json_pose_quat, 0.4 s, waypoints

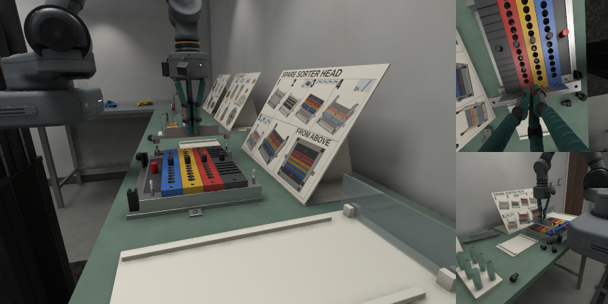R 426 -60 109, 0 0 -100, -86 -50 0, 8. Base. Camera 373 -729 248, 21 93 -30, 97 -23 -2
{"arm": {"position": [0.426, -0.060, 0.109], "rotation": [0.002, 0.867, -0.499, 0.001], "gripper": 0.008}, "base": [0.000, 0.000, 0.000]}

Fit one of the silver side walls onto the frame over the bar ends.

{"arm": {"position": [0.425, -0.059, 0.105], "rotation": [0.002, 0.867, -0.499, 0.000], "gripper": 0.000}}
